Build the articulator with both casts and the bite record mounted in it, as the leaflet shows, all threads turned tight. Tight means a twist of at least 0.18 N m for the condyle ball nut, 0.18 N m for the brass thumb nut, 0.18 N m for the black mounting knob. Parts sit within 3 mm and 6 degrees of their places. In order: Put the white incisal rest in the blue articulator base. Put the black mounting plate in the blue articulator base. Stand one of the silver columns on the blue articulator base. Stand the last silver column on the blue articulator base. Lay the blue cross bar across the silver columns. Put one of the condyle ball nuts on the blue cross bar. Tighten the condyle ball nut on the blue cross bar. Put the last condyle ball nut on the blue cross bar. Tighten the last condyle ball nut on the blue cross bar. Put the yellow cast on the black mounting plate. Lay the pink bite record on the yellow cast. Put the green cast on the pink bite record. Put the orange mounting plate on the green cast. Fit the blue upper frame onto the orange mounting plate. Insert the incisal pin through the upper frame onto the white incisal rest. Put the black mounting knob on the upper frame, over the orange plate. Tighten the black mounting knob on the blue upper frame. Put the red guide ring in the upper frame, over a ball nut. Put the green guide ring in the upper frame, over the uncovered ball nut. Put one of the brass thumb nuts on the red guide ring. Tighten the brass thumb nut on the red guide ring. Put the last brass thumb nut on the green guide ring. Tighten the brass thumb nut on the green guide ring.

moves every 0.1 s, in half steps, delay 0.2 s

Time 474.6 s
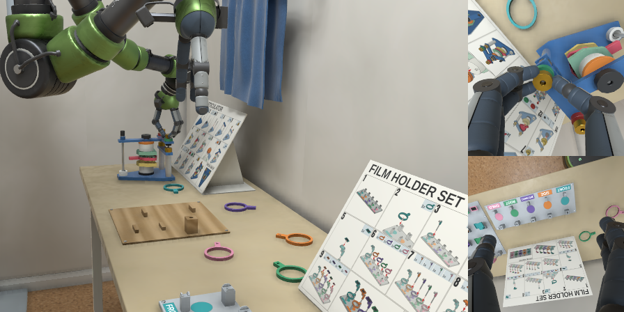C512 R488516439499600500477500597126t500425646i512574647m488574647e417509476 L443575690503600498408503540015t500515644i512483646m488482646e407493620

L500500498502576500500
L500500498502576500500
L502500498502576500500
L502500498500576500500
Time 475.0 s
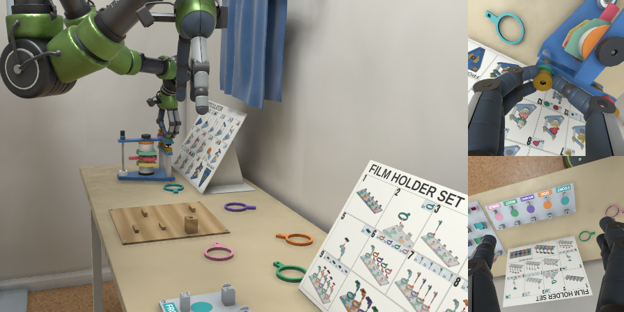C512 R488516439499600500477500597126t500425646i512574647m488574647e417509476 L443575690502600497436504577015t500515644i512483646m488482646e402498613

L502500498500576498500
L502500498502568498500
L501500496502546498500
hold
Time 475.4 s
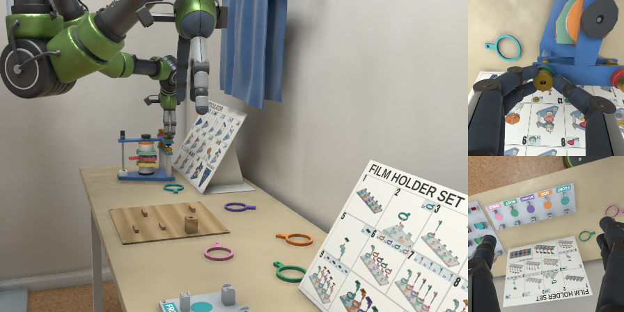C512 R488516439499600500477499597126t500425646i512574647m488574647e417509476 L444575690500600496477504597015t500515645i512483646m488483646e397501609

hold
Li500520492m500517493
hold
Lt500484493i500513495m500511496
Lt500496499i500503499m500503499
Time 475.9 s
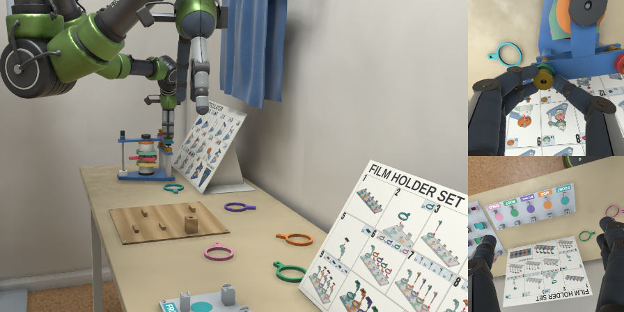C512 R489516439499600500477499597126t500425646i512574647m488574647e417509476 L444575690500600497491503600015t500516645i512482646m488484646e395502607

Lt500501500i500499500m500499500
Lt500502500i500498500m500498500
Lt500503500i500497500m500496500
Lt500505500i500495500m500494500
Lt500507500i500496500m500493500
Lm500496500
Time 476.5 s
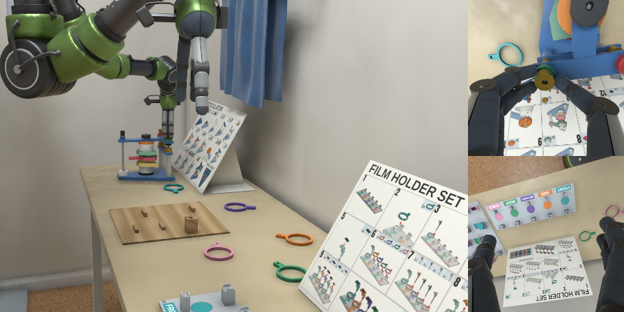C512 R488516439499600500477499597126t500425646i512574647m488574647e417509476 L444575690500600497491503600022t500520645i512479646m488481646e395502606

Lt500503500
hold
Lm500499500
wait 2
L498494500500476500500
L496490501500450500500
